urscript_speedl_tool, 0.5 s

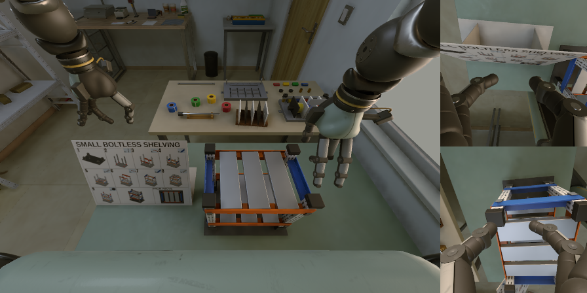R 239 312 242, 1 100 6, -1 6 -100, 43, tips 0 -32 146, 23 102 129, 0 29 146, -23 103 129. L -300 298 337, 1 100 -1, 100 -1 -1, 41, tips 0 30 145, 23 -99 133, 0 -29 147, -23 -95 135. Base. Head 0 52. Camera 1418, 0 79 62, 100 0 0

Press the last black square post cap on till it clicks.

speedl(in_tool([0.061, 0.072, -0.073, 0.01, 0.00, 0.00]), a=5) # right
rq_move(171) # right
set_thumb([0.000, 0.000, 0.000]) # right
set_index([0.000, 0.000, 0.000]) # right
set_middle([0.000, 0.000, 0.000]) # right
set_ring([0.000, 0.000, 0.000]) # right
speedl(in_tool([-0.001, 0.001, -0.001, 0.00, 0.00, 0.00]), a=5) # left
rq_move(171) # left
set_thumb([0.000, 0.000, 0.000]) # left
set_index([0.000, 0.000, 0.000]) # left
set_middle([0.000, 0.000, 0.000]) # left
set_ring([0.000, 0.000, 0.000]) # left
set_base([0.000, 0.000, 0.000])
set_head([0.00, 0.00])
